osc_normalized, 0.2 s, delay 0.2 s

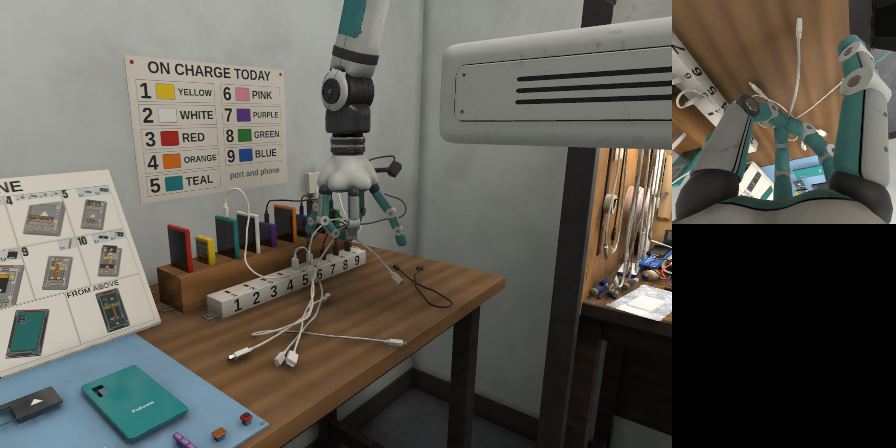R 472 -31 145, 0 0 -100, -26 96 0, 0, tips 0 -7 134, 89 -29 145, 4 4 135, -6 3 134, -96 -31 142. Base. Camera -31 560 354, 65 -72 -23, -74 -67 -1

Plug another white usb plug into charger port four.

[-0.017, -0.018, -0.014, 0.003, 0.001, 0.059, 0.91, 0.000, 0.000, 0.000, 0.000, 0.000, 0.000, 0.000, 0.000, 0.000, 0.000, 0.000, 0.000, 0.000, 0.000, 0.000, 0.000, 0.000, 0.000]
